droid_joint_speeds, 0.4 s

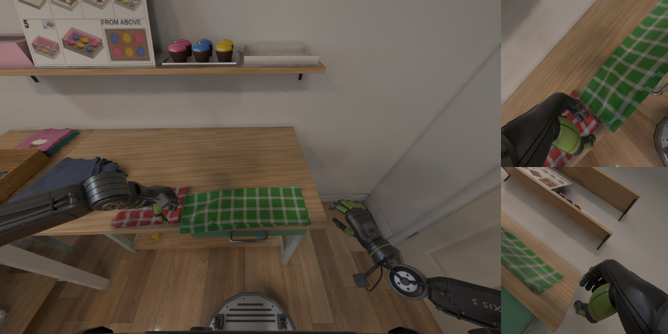R joints -12 84 -45 126 -79 -47 137, 380 -284 915, 68 20 -70, 67 20 71, 28, tips 15 25 124, 21 68 125, 4 68 125, -12 68 122, -28 70 109. L joints 66 76 -80 133 56 -67 52, 370 265 939, -17 3 -98, -97 17 18, 32, tips 15 -24 125, 21 -71 126, 4 -71 125, -9 -33 67, -20 -34 63. Torso joints 460. Base. Head 0 46. Camera 102 0 1430, 70 0 -72, 0 -100 0

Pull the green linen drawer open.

[-0.19, -0.13, -0.14, 0.17, -0.11, -0.32, -0.27, 0.71, 0.000, 0.000, 0.000, 0.000, 0.000, 0.000, 0.000, 0.000, 0.000, 0.000, 0.000, 0.000, 0.000, 0.000, 0.000, 0.00, 0.00, 0.00, 0.00, 0.00, 0.00, 0.00, 0.67, 0.000, 0.000, 0.000, 0.000, 0.000, 0.000, 0.000, 0.000, 0.000, 0.000, 0.000, 0.000, 0.000, 0.000, 0.000, 0.000, 0.000, 0.000, 0.000, 0.00, 0.00]
